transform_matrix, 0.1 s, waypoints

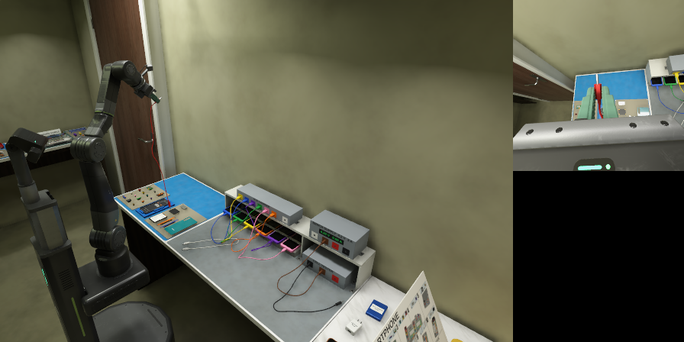R 446 117 659, 68 20 -70, 9 -98 -20, 10. Base. Camera -313 -1320 1013, 65 63 -43, 70 -71 1
matrix: 0.727 0.088 0.681 0.446 -0.073 -0.976 0.204 0.117 0.683 -0.199 -0.703 0.659; gripper: 0.010
base: 0.000 0.000 0.000

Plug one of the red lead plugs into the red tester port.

matrix: 0.727 0.088 0.681 0.445 -0.074 -0.976 0.205 0.117 0.683 -0.199 -0.703 0.661; gripper: 0.000
base: 0.000 0.001 0.000
